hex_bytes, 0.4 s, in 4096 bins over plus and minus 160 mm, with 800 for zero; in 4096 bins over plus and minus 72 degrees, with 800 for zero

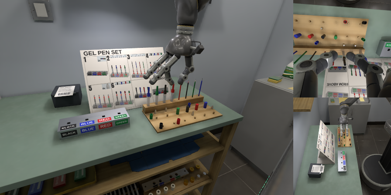R 129 214 580, -5 100 -2, -92 -6 -38, 20, tips 0 -23 176, 30 125 157, 0 20 178, -30 125 157. Camera 389, 1 46 89, 100 -3 0

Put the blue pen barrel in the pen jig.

6D0A028067FF81F5ECFFF8008457E98007D18288007A17E28007D1828
